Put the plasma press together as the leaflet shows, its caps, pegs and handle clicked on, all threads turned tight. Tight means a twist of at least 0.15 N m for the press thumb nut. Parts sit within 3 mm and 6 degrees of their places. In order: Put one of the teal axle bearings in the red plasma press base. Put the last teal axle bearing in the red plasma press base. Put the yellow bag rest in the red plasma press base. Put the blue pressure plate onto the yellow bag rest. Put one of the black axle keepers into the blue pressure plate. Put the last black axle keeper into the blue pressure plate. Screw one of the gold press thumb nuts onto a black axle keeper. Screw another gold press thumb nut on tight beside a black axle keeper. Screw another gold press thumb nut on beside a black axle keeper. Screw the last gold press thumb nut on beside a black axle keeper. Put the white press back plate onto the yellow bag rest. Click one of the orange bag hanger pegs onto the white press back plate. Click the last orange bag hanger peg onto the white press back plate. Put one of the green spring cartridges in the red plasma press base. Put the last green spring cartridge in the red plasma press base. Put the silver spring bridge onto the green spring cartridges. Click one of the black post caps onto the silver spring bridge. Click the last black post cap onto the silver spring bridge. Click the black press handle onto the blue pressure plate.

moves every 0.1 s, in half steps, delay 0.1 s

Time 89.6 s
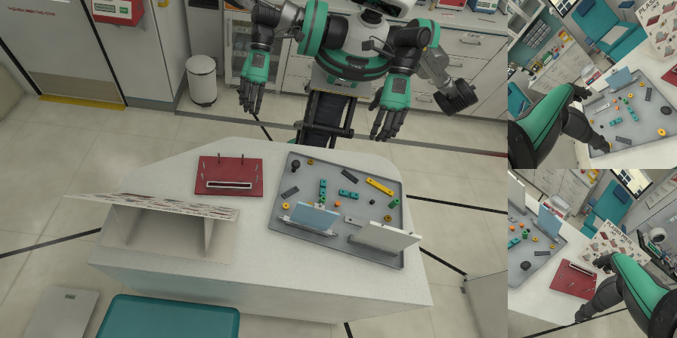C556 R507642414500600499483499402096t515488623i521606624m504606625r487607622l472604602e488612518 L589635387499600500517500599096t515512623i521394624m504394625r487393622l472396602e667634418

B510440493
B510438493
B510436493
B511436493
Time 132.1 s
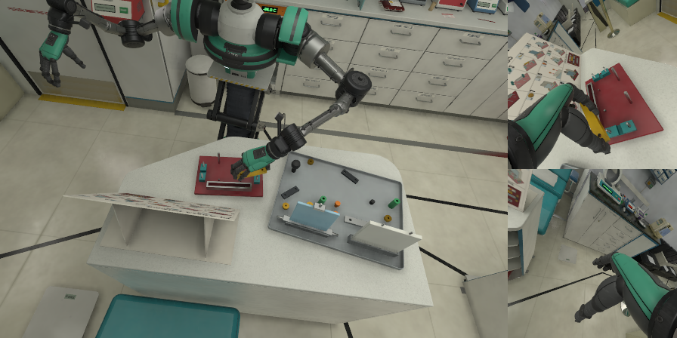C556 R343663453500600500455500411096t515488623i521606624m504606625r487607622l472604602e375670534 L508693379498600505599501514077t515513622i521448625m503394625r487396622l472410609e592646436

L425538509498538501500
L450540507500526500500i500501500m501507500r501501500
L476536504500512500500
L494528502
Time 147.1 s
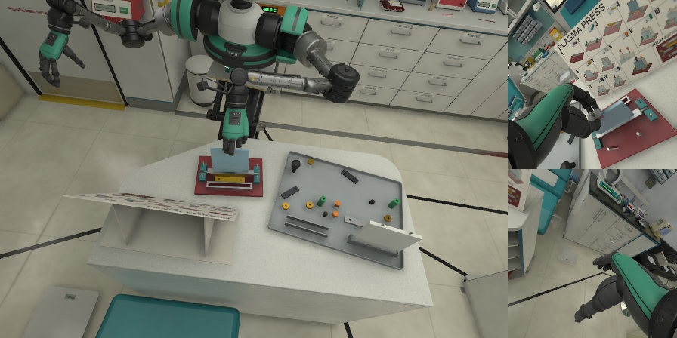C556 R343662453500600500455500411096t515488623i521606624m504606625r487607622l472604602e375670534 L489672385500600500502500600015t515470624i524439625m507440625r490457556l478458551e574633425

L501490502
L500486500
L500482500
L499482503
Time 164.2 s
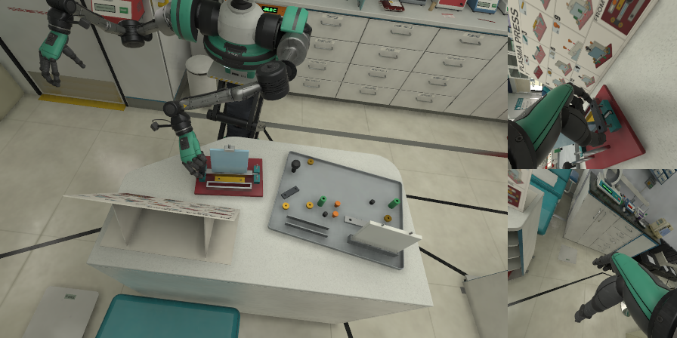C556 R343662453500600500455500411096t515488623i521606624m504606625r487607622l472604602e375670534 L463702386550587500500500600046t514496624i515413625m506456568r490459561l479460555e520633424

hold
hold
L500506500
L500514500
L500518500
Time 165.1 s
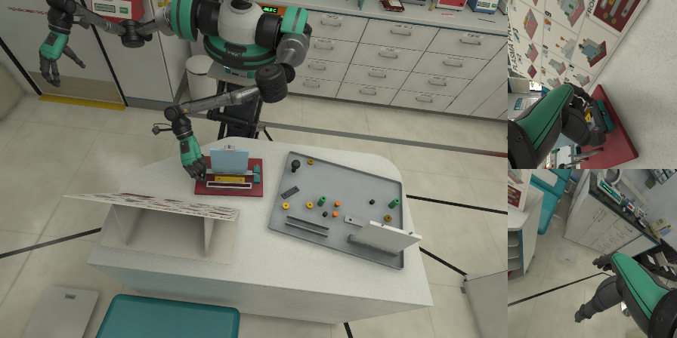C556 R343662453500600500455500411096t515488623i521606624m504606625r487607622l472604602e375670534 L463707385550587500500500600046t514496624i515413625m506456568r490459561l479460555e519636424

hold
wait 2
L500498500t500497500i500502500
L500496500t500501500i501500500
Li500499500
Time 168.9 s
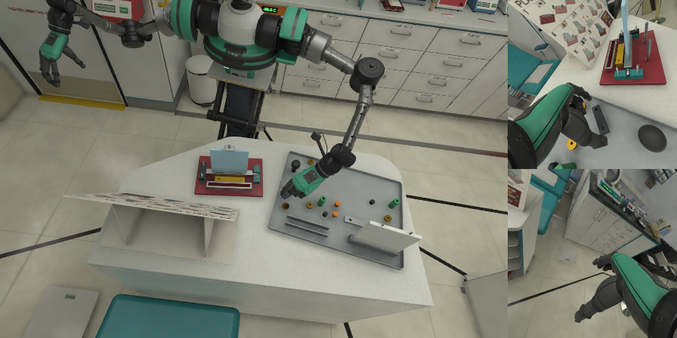C556 R343663453500600500455500411096t515488623i521606624m504606625r487607622l472604602e375670534 L547706370489598517583499556056t515502624i515405625m506456574r490460566l479461560e605641449

hold
hold
L499506498
L499516498
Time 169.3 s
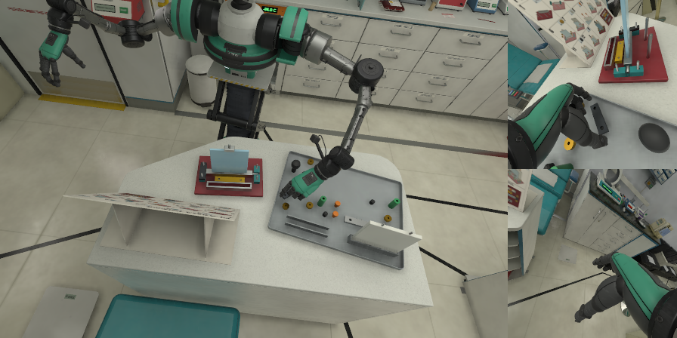C556 R343662453500600500455500411096t515488623i521606624m504606625r487607622l472604602e375670534 L547709370489598517583500556056t515502624i515405625m506456574r490460566l479461560e604642448

L497522499
L500522500t500496500i500503500
L500516500t500494500i500505500
L500510500t500494500i500505500
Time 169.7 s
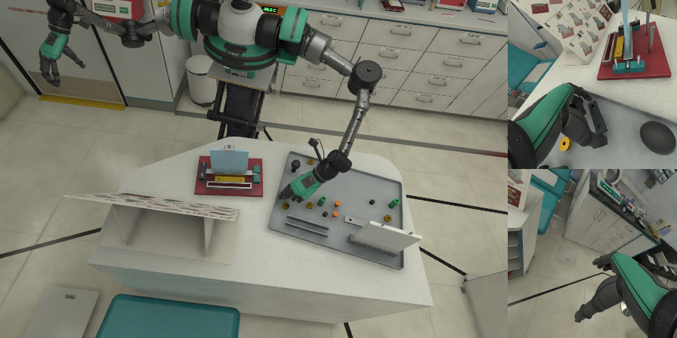C556 R343662453500600500455500411096t515488623i521606624m504606625r487607622l472604602e375670534 L547714370489598517583500556055t515501624i515406625m506456574r490460566l479461560e603643447

Lt500493500i500505500
Li500506500
L500506500t500493500i500506500
Lt500498500i500501500
Lt500493501i500505501m500500499r500500499l500499499
Lm500500497r500500497l500500498
Ll500500497
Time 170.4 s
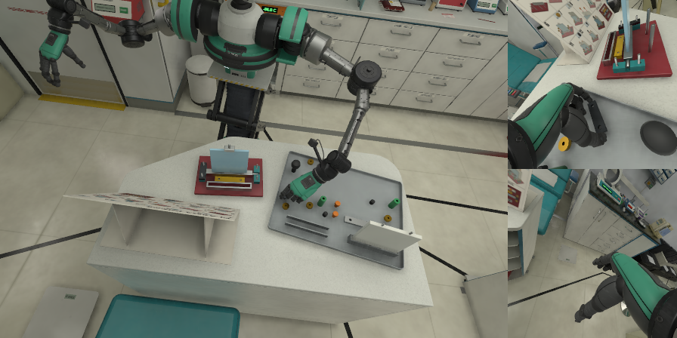C556 R343662453500600500455500411096t515488623i521606624m504606625r487607622l472604602e375670534 L547714370489598517583500556047t515497624i515412625m506456574r490460566l479461560e603644447

L500504500i500505500m500500497r500500497
L500498500
L499488503m500500498r499499498l500499498
L498472501
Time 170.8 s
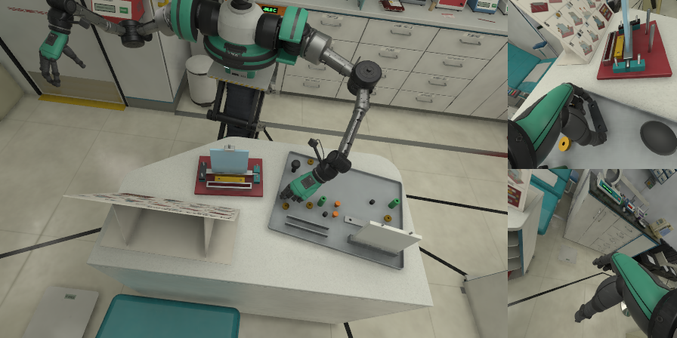C556 R343663453500600500455500411096t515488623i521606624m504606625r487607622l472604602e375670534 L547714370489598517583500556046t515495624i515412626m506456570r491460562l479461557e603643447

L492448503497492499500
L484430508497482499500
L472420516499466498500
L460418522499452498500
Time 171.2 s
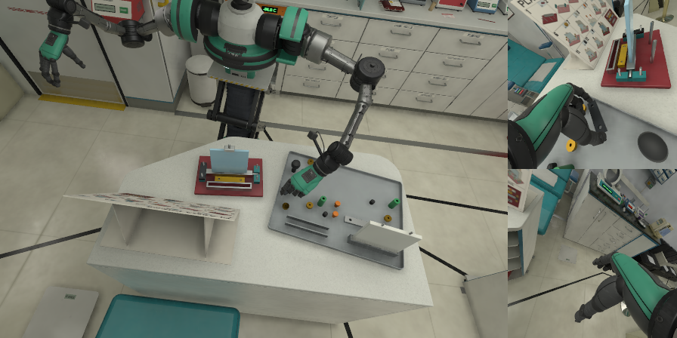C556 R343662453500600500455500411096t515488623i521606624m504606625r487607622l472604602e375670534 L545704371488598515579500561046t515495625i515412625m506456569r490459561l478460555e606641450

L452428529499444498500
L447444536499440498500
L443466538500442500500
L439486538499444503500
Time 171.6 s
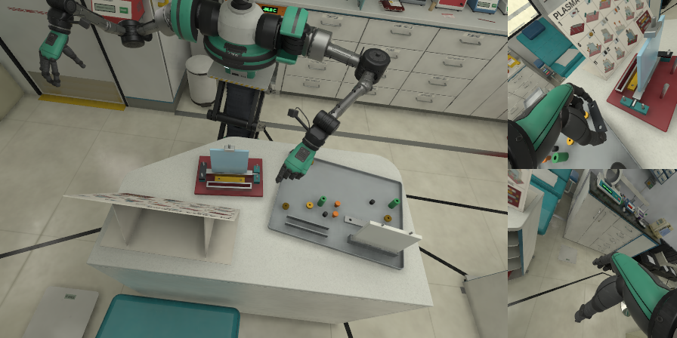C556 R343662453500600500455500411096t515488623i521606624m504606625r487607622l472604602e375670534 L537690375485598509554500584046t515495625i515412625m506456569r490459561l478460555e610637457

L434512534501448504500e482496469
L432534528502452503500
L444540521502462503500
L461540514501474502500
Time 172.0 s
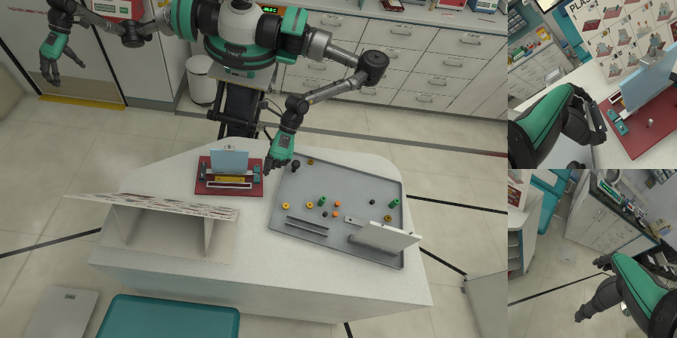C556 R343662453500600500455500411096t515488623i521606624m504606625r487607622l472604602e375670534 L521690384481598501512501599046t515495625i515412625m506456569r490459561l478460555e607637452

L480532506500486500500
L494526502
L501516502
hold
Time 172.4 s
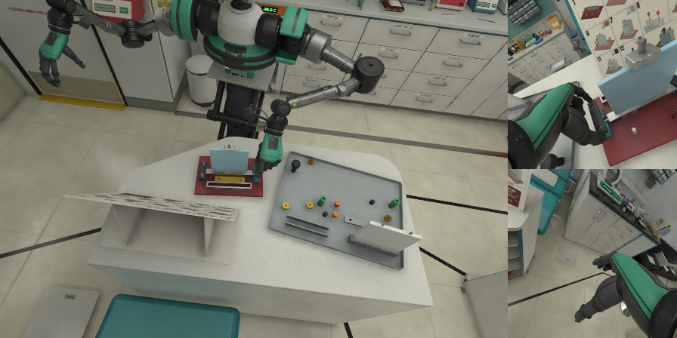C556 R343662453500600500455500411096t515488623i521606624m504606625r487607622l472604602e375670534 L515698385480598499499501600046t515495625i515412625m506456569r490459561l478460555e603639446

hold
hold
L500498500501500504500
L503500501499500510500
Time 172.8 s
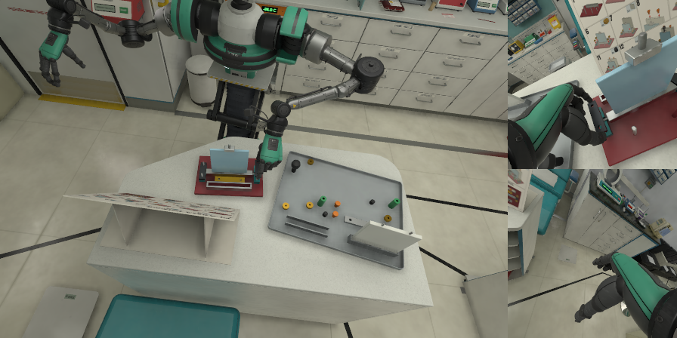C556 R343662453500600500455500411096t515488623i521606624m504606625r487607622l472604602e375670534 L515699386480598499500501600046t515495625i515412625m506456569r490459561l478460555e603639446

L503500501500500514500
L504500502501500516500
L503500501500500514500
L503500501499500513500
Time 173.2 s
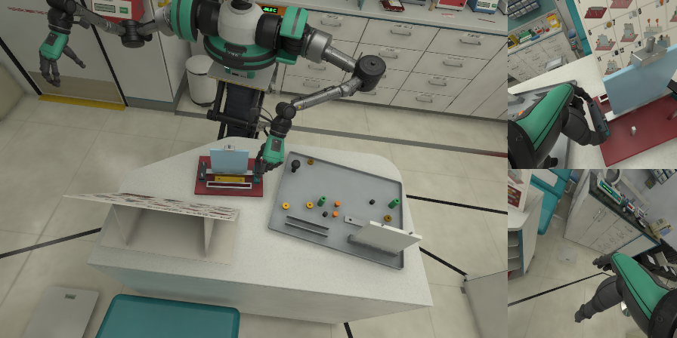C556 R343662453500600500455500411096t515488623i521606624m504606625r487607622l472604602e375670534 L516699386469595499500500600046t515495625i515412625m506456569r490459561l478460555e605640449

hold
L502498499
hold
hold
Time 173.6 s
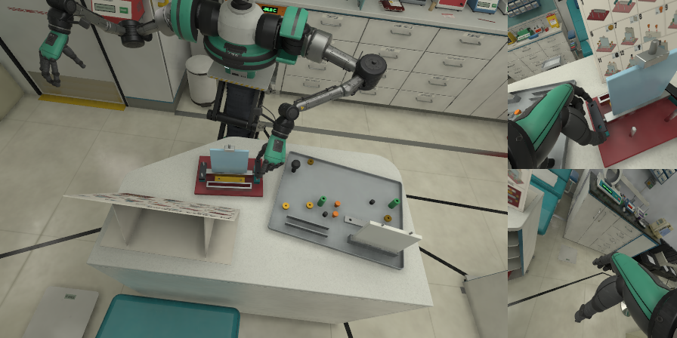C556 R343662453500600500455500411096t515488623i521606624m504606625r487607622l472604602e375670534 L516699386465594499500501600046t515495625i515412625m506456569r490459561l478460555e607640452

L500502500
L501506502501500497500t499494500i501506500m500500499
L501508502499500496500
L500506500
L500506500499502498500
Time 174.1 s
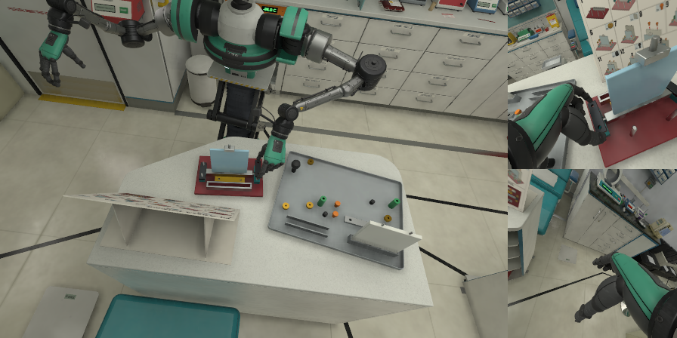C556 R343662453500600500455500411096t515488623i521606624m504606625r487607622l472604602e375670534 L516699386466594499500501600046t515495625i515412625m506456568r490459561l478460555e606640451

L500506500
L500508500
L500508500
L501508502
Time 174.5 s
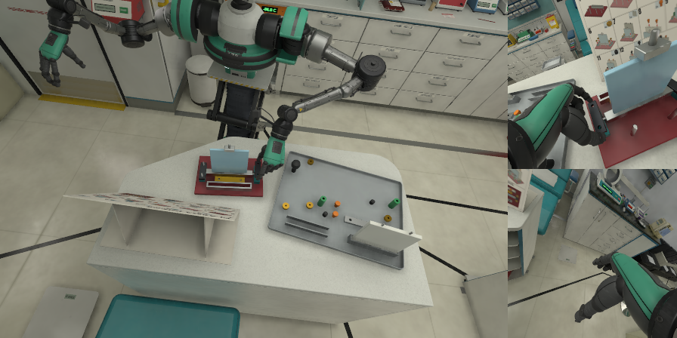C556 R343662453500600500455500411096t515488623i521606624m504606625r487607622l472604602e375670534 L516701386468595499501502600046t514495624i516412625m506456568r490459561l478460555e606640451

L501506502
hold
L500500500
hold
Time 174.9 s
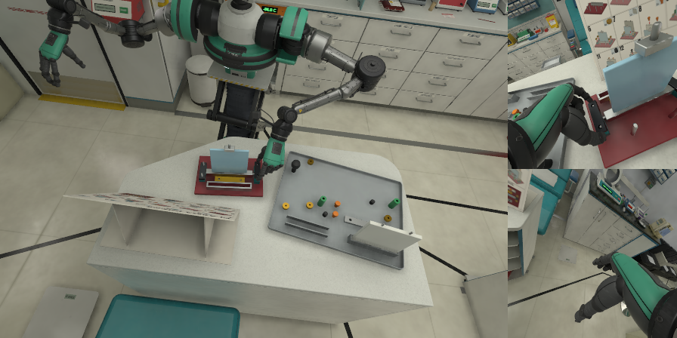C556 R343662453500600500455500411096t515488623i521606624m504606625r487607622l472604602e375670534 L516703386467595499501501600046t515495624i516412625m506456568r490459561l478460555e606641451

L500500500t501494500i500505500
hold
L500508500
L500514500
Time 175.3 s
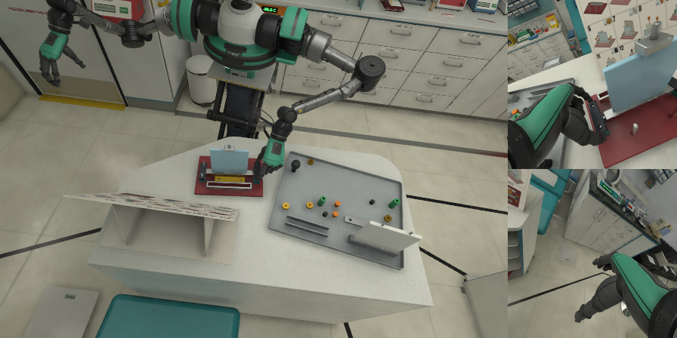C556 R343662453500600500455500411096t515488623i521606624m504606625r487607622l472604602e375670534 L516703386468595499500501600046t515495624i515412625m506456568r490459561l478460555e606641451

L500518500
L500518500
L500514500
L500508500
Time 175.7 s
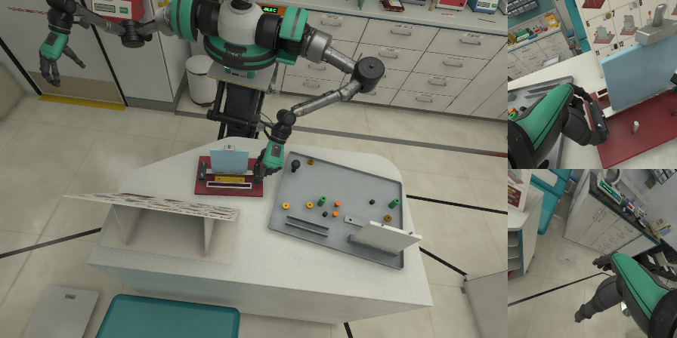C556 R343662453500600500455500411096t515488623i521606624m504606625r487607622l472604602e375670534 L516706386468595499501501600046t516495624i515412625m506456568r490459561l478460555e606642450

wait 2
Lt500496500i500504500
L500500500t500499500i500502500
L500498500t500501500i500499500
L500496500t500501500i500499500
L500488500t500502500i500498500
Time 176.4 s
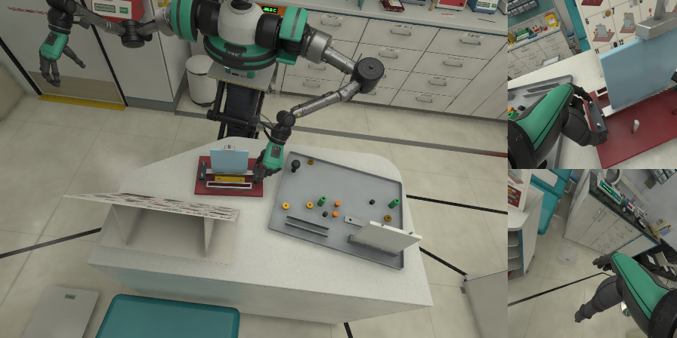C556 R343662453500600500455500411096t515488623i521606624m504606625r487607622l472604602e375670534 L516707386468595499501501600047t516496624i515411625m506456568r490459561l478460555e605642450

L501476502t500497500i500503500m500500506r500501505l501501504
L504466499501500497500t500494500i500506500m500500504r500500503l501501503
L509460496500500493500m500500501r500500501l500500501
L523454484501502483500i500504500m500500502r500500502l500500501
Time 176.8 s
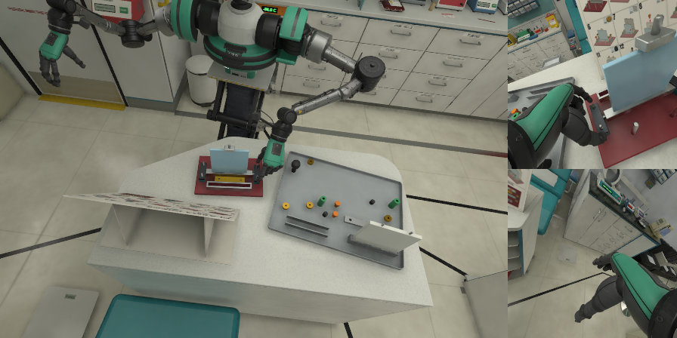C556 R343662453500600500455500411096t515488623i521606624m504606625r487607622l472604602e375670534 L516703386468595499500501600044t516494624i515413625m506457572r490460564l479461558e606641451

L543456474500504471500t499493500i500507500e497478495
L564464462498504458500t500489500i500512500
L579474452497504449500t500489500i500511500
L585490448497506445500t500492500i500505500
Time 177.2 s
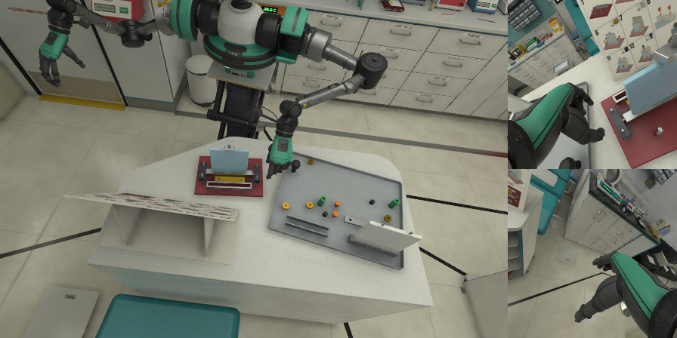C556 R343662453500600500455500411096t515488623i521606624m504606625r487607622l472604602e375670534 L526694380489599498503502600031t515486624i515422625m506457574r490460566l479461559e606637450

L589504446496508443500t500498500i500502500
L588518444494510444500t500502500i500499500
L583528444492512448500t500498499i500505499m500500499r500500499l500500499e487502484
L574540448492510455500t500498500i500501500m500500501r501500500l500500501e487504484
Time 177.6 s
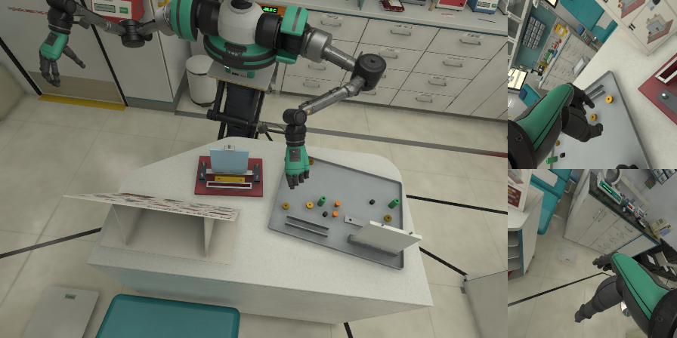C556 R343662453500600500455500411096t515488623i521606624m504606625r487607622l472604602e375670534 L547694368530595495509502600022t515480624i515428625m506457574r490460566l479461559e603637446

L561548454493506464500t500497500i500502500m500499500r500500499l501500500e487508484
L541548468495504474500t500497500i500502500m500500498r500500498l501500498
L523542480496502486500t500499500i500501500m500499500r499500500l501500500
L511536491497502492500t500501500i500499500m500500501r500500501l500500501
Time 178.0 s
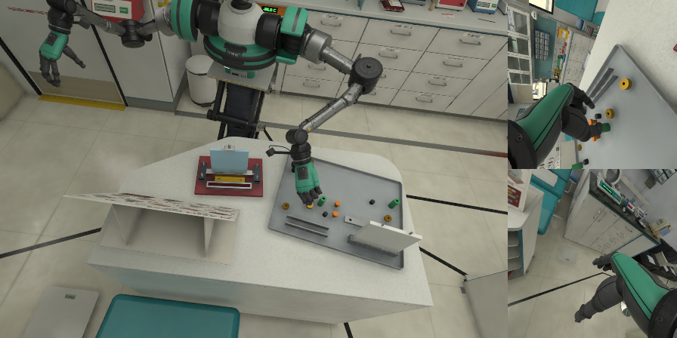C556 R343662453500600500455500411096t515488623i521606624m504606625r487607622l472604602e375670534 L560701359552585490515503599019t515477624i515430625m506456574r490460565l479461559e600638443

L503528498
L501516502
hold
hold
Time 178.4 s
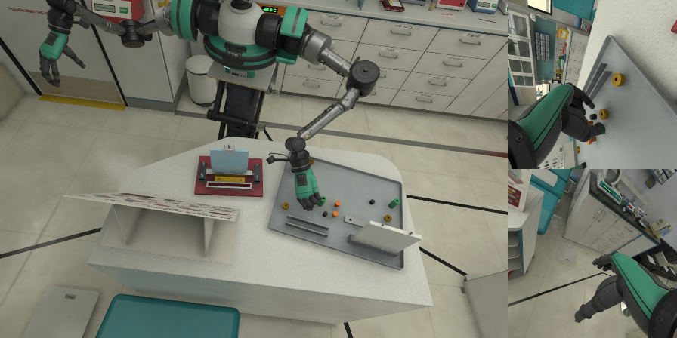C556 R343662453500600500455500411096t515488623i521606624m504606625r487607622l472604602e375670534 L563708357557581488516503599020t515478624i516429625m506456574r490460566l479461560e599640442

hold
hold
L498508501
L497516499498500501500
L499520498
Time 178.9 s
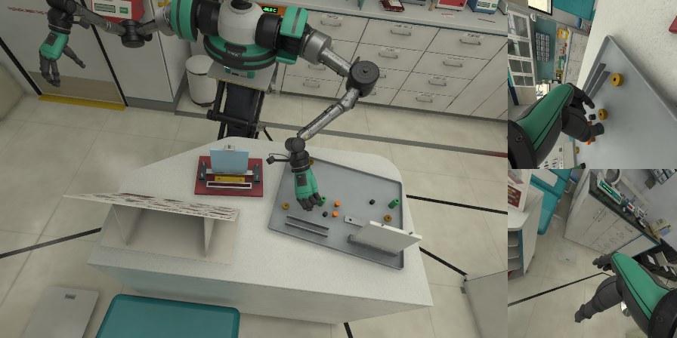C556 R343662453500600500455500411096t515488623i521606624m504606625r487607622l472604602e375670534 L562710358557582488516503599020t515478624i516429625m506456574r490460566l479461560e599640442

L500520500t500498500i500501500
L500516500t500496500i500504500
L500510500
Lt500496500
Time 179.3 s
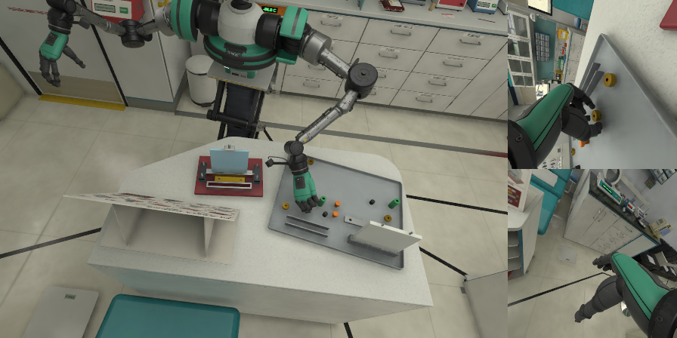C556 R343662453500600500455500411096t515488623i521606624m504606625r487607622l472604602e375670534 L562714357556582488516504599016t515475624i516431625m506456574r490460566l479461560e598642441

Lt500497500i499504500
Lt500497500
Lt500496500i500504500
Lt500501500i500501500
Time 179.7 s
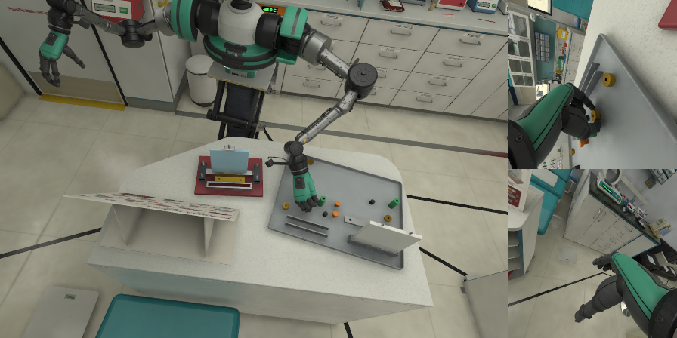C556 R343662453500600500455500411096t515488623i521606624m504606625r487607622l472604602e375670534 L562714357556582488516504599012t514473624i515434625m506456574r490460566l479461560e598642441

Lt501496499i501504499
L502498499t501493498i501508498m500500497r500500497l500500497
L502486499t501495499i500504499l501500497
L500470500i500504499m500500497r500500497
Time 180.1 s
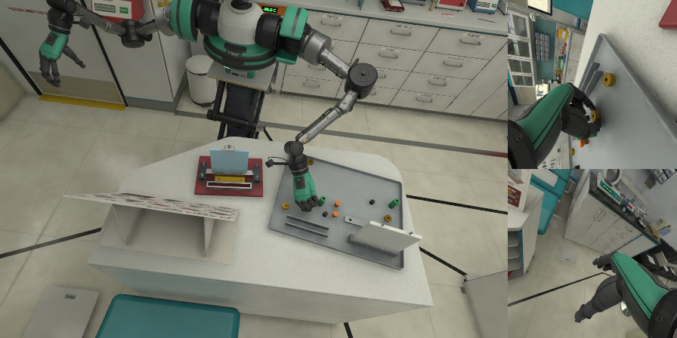C556 R343662453500600500455500411096t515488623i521606624m504606625r487607622l472604602e375670534 L562714357556582488516504599011t514472624i515436625m506456573r490460565l479461559e598642441

L491444501501498502500m500500497r500500497l500499498
L480420499m500500497
L453408495501498502500t501495499m500500497r500499498l500499498e483470482
L427408491503498501500
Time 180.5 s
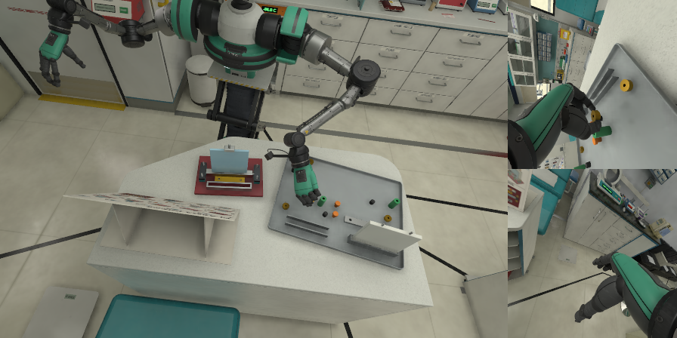C556 R343662453500600500455500411096t515488623i521606624m504606625r487607622l472604602e375670534 L560703357556582488515504599011t515472624i515436625m507456569r490460561l479460555e599639442

L406420488504496502500t501494499i501505499m500500498r500499499
L393436487t500495499i501504499r500499498l500500499
L387448489502496503500r499499499
L385454490502498503500t500496499e413476452
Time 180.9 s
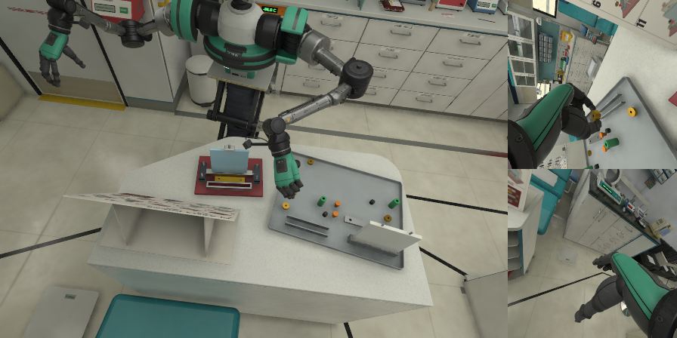C556 R343662453500600500455500411096t515488623i521606624m504606625r487607622l472604602e375670534 L538684355554584491512502599011t515472624i516436625m507456567r490459559l479460554e588634432

L381462495502502503500
L379470502502504503500
L379484509501504502500
L377492514500504500500e402492479
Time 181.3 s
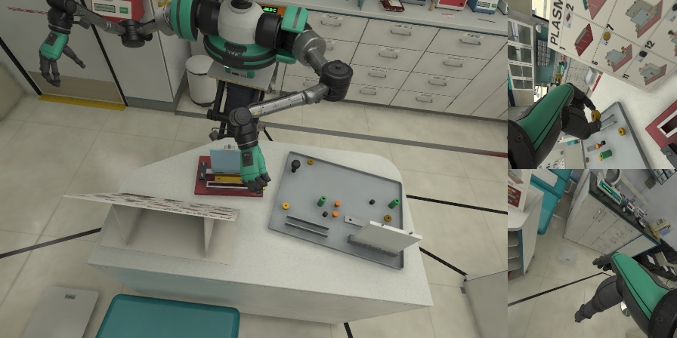C556 R343662453500600500455500411096t515488623i521606624m504606625r487607622l472604602e375670534 L511677354552585493513500599011t515472624i516436625m507456566r490458559l478460554e568630423

L380500525499504498500
L383506537496504498500t500495499i500505499
L390516552496504498500i500504499
L399524565495504496500e417508505
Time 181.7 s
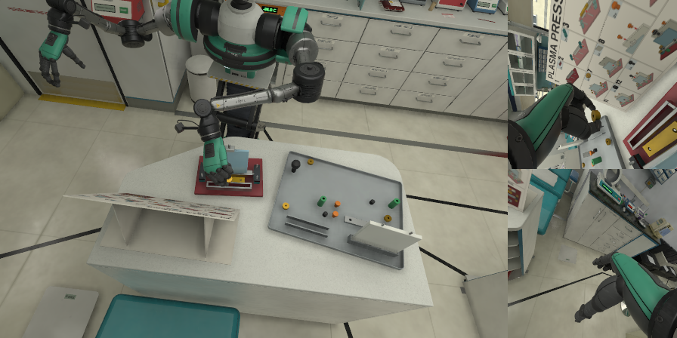C556 R343663453500600500455500411096t515488623i521606624m504606625r487607622l472604602e375670534 L485678361553584491516501599011t515472624i515436625m507456566r490458559l478460554e546630419

L410536574495502496500e425510509
L423550575496502498500
L445564561499502498500t501494499i501506499
L466566539499500498500t501493498i501507498m500500499r500499499l500499499
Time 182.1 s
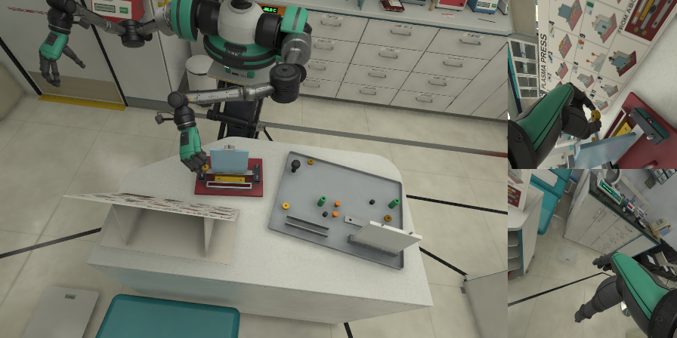C556 R343663453500600500455500411096t515488623i521606624m504606625r487607622l472604602e375670534 L466687376554583487518503598011t515472624i515436625m507456566r490458559l478460554e529633421

L486556519t501494499i501506499m500499498r500499498
L497536507t500496499i500504499m500500499r500500499
L501518502m500500501
Lr500501501l501501501
